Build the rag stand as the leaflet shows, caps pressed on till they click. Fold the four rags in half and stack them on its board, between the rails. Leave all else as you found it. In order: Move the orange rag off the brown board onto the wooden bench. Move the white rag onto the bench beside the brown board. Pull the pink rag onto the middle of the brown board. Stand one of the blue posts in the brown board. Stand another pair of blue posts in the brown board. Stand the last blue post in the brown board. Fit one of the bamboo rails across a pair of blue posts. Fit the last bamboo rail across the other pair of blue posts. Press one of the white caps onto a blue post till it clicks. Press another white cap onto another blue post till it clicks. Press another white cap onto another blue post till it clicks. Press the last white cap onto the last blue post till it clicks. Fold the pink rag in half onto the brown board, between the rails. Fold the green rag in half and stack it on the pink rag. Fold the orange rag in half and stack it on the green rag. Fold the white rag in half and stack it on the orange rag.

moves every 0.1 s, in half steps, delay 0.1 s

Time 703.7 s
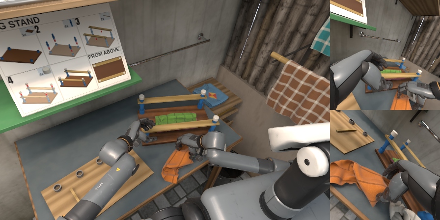C545 R540720397497600504429495570059t517509624i527585625m506585625r484585621e645688356 L499677392576556533525521406044t517483623i526423624m506423624r485423621e442648268

R500512500
R500510500
R500510500
R500510500
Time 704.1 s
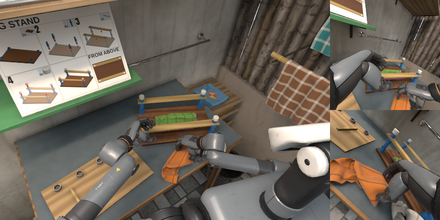C545 R539723397496600504428494569059t517509624i527585625m506585625r484585621e645688355 L499677392576556533525521406044t517483623i526423624m506423624r485423621e442648268

R500512500
R500512500
R500508500
hold
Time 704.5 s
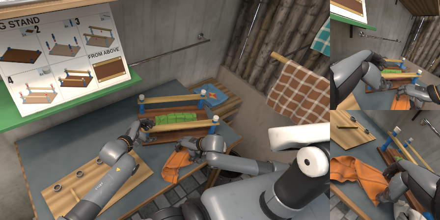C545 R539725397496600504428494569059t517509624i527585625m506585625r484585621e645689354 L499677392576556533525521406044t517483623i526423624m506423624r485423621e442648268

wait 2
Rt500501500i500499500m500497500r500497500
Rt500504500i500497500m500495500r500495500
Rm500495500
Ri500496500m500495500r500495500
